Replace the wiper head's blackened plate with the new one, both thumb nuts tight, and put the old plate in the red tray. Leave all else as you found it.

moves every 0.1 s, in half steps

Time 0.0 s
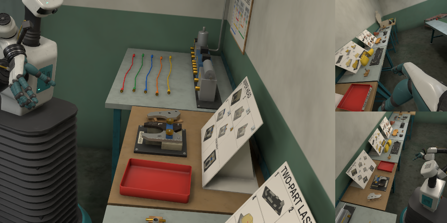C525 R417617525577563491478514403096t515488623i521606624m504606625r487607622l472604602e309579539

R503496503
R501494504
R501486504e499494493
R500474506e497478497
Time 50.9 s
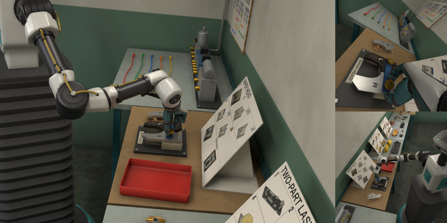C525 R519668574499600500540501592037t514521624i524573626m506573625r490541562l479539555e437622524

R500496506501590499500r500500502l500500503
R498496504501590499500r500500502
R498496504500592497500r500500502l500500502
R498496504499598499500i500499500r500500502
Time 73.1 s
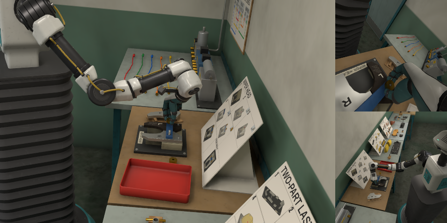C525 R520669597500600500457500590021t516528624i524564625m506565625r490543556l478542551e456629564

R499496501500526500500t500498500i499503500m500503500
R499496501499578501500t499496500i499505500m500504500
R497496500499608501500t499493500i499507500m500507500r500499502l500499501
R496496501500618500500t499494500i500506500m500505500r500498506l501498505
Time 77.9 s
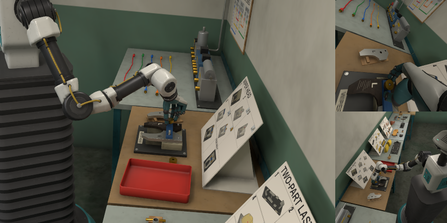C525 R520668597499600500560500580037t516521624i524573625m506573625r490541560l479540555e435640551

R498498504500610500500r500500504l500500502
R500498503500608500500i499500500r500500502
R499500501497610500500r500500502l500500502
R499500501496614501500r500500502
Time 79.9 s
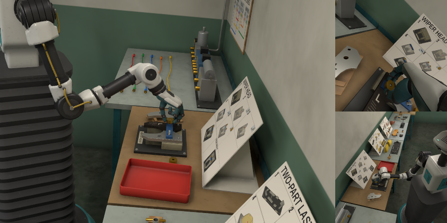C525 R520668598499600500598501518021t517528624i524564625m506564625r491540559l479539553e426648569

R499496499500390500500t496517495
R500496500501388499500
R501496499503388500500t497516495r499501499l500501499
R501496499501388501500
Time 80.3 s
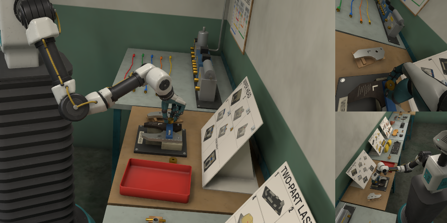C525 R520668598499600500557501582021t516529624i524564625m506565625r490541557l479540552e436640551

R503496500500386500500
R503496500501384499500m500492497r500501499l500501499
R503496500503382500500
R503496503501394501500t497510497i499496499m500495498
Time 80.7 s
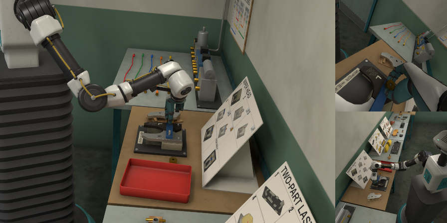C525 R520668597500600499481501598021t516529624i524565625m506566625r490542556l478542551e451632558

R501494504501434501500t499503500i500498500m500498500l500499500
R501494504501484501500t500498500i500501500m500501500r500499501l500499501
R500496503500546500500t500497500i500503500m500503500
R499498501499592499500t499494500i500505500m500505500
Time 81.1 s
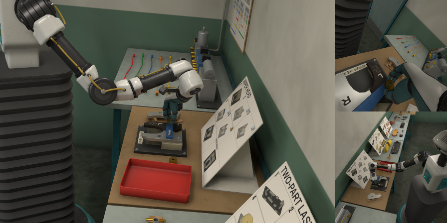C525 R521668597500600500467500594025t517527624i524567625m506567625r490541557l478541551e455630562

R494496500500612500500t498494500i500507500m500506500r500498503l501498502
R494496503500616500500i500506500r500499506l501499505
R496496504500618500500i500502500r500500504l501499505
R497496506501616499500r500500503
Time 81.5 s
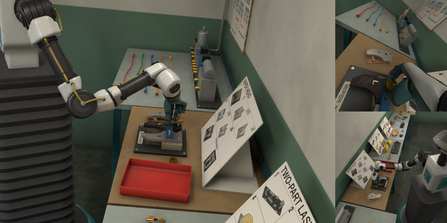C525 R520668597499600499545501589037t515521624i524574625m506573625r490540562l479539556e439638550

R498496504500612497500r500500502l500500502
R500498503499608499500r500500502l500500502
R499500501497608500500r500500502
R499500501497610500500r500500502l500500502
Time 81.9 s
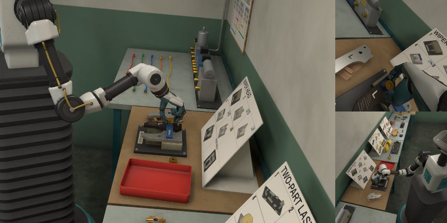C525 R520668597500600501595500532037t515521624i524573625m506573625r490540564l478539558e427647564

R499500501497614500500r500500502
R497498503499618501500
R497498503497618503500
R498498504497618503500t500503500i500497500m500497500
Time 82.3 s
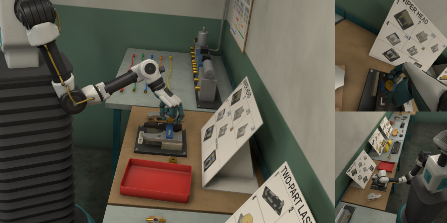C525 R520668597500600502589501454037t515521624i524573625m506573625r490540566l478539560e426647587

R498498504496618501500t500512500i500489500m500489500
R498498504496614501500i500489500m500489500
R497496503497582503500t500503500i499499500m500499500
R499494501499538501500t502507498i499501499m500501499r500501498l501500498
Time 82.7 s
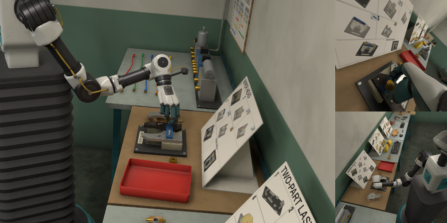C525 R520668598500600501539500408023t513526625i524564626m506565626r490540566l478539560e437640599

R497496500499476501500t503513496i499497498m500497497r500500497
R497496500499422501500t503515495i499495498m500495497l501500497
R497496500499388501500t503517495i499493499m500493498r500500497
R499496499500380500500t501516496r500500497l501500497
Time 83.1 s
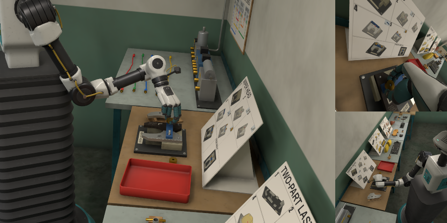C525 R520669598499600501569501427022t515528624i523565624m506565624r490540563l479539557e430645594

R499494499500380500500r500500497
R500496500500380500500r500500497l500500498
R499496501499382499500t499516495r500500497l500500498
R499496501500386500500m500496499l500500498
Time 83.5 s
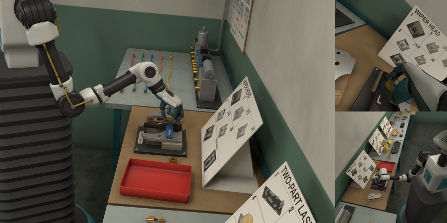C525 R520668598499600500600501491022t516528624i523565625m506564624r491540560l479539554e425648575

R499496501500388500500
R499496501500390500500t498516495r499501499l500501499
R499496501501390499500
R500496500501386501500
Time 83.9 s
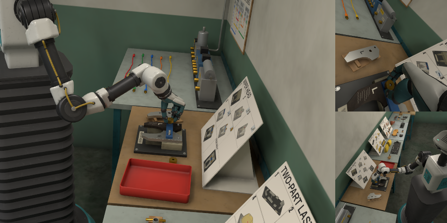C525 R520668598500600499571501570021t515528624i523565625m506565625r490540558l479540552e433642553

R500496500501386501500m500495498r500501499l500501499
R501496501501386501500
R501496501501384501500
R501496501501382501500t499515496m500494498r500502499l500501499
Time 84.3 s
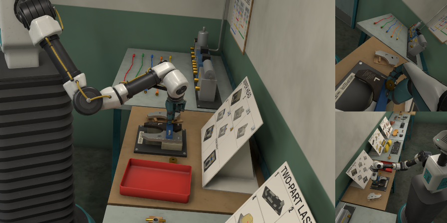C525 R520668597500600499511501599021t514529624i523565625m506565625r490541557l478541551e448633554

R500496503503392500500
R498494504503434500500
R497494503500474500500
R497496503500494500500
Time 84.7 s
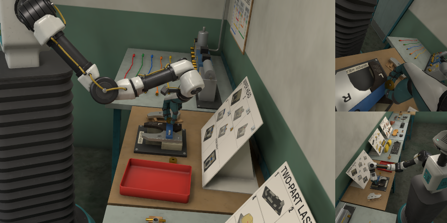C525 R520668597500600500454500589021t514529624i523566625m506565625r490543556l478542551e457628565

hold
Rt498513496m500495498
R498496504500500500500t499506498i500497499m500498499
R500496503500504500500t500499500i500501500m500501500
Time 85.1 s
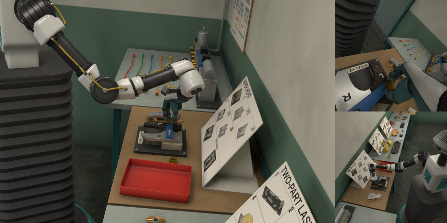C525 R520668597499600500453499588022t514528624i523565625m506565625r490543556l478542551e458628565

R499496501499534499500t500498500i500503500m500503500
R499496501499574499500t500496500i500505500m500505500
R494498500500602500500t500494500i500507500m500506500r500499502l500499501
R494496500500610500500t501494500i500505500r500498506l501498505
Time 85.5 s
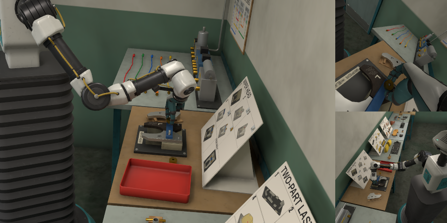C525 R521668598500600499495500600031t514524624i524571625m506570625r490543556l478542551e449633555

R494496500500610500500t501497500i500502500r500499505l500498504
R497496503500612500500r500499503l501498504
R498498504501612499500r500500502l500499504
R500498503499610499500r500500502
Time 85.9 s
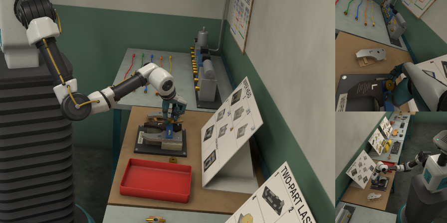C525 R520668598499600501567500574037t515521624i524573625m506572625r490541561l478539556e434641552

R499498501499610499500r500500502
R499498501497612500500r500500502l501500502
R497500500497612500500r500500502
R499498501497612500500r500500502
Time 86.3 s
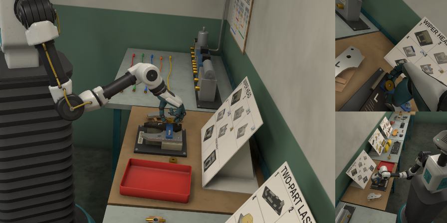C525 R520668597499600501600500506037t515521624i524573625m506572625r490541564l479539559e425648572

R497498503496612501500
R497498503496614501500r500499501
R499498501496612501500
R499498501497612503500t500502500i500498500m500499500
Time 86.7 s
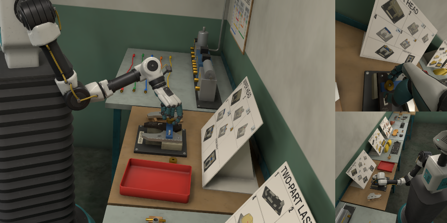C525 R520668597500600501575501434037t515521624i524573625m506572625r490540566l479539560e428645592

R499496501499612501500t500511500i500488500m500489500
R497496503499612501500t500511500
R497496503496584501500t500502500i500499500m500499500
R497494500497540503500t502505499i499502499m500501499r500500499l500500499
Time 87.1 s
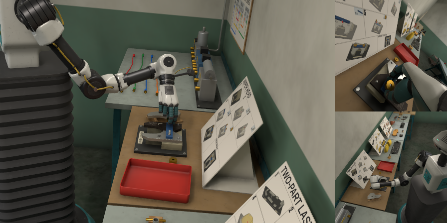C525 R520668598500600500513500401024t514526625i524564626m506566626r490540566l479539560e441637601

R496496501499480501500t503511496i499498498m500497497r500500497l500500497
R497496500500428500500t502514496i499495498m500495498l501500497
R494496500500398500500t501509497i500497499m500497499r500500497
R496494498500388500500t499509497i500497499m500497499r500500497l501501497
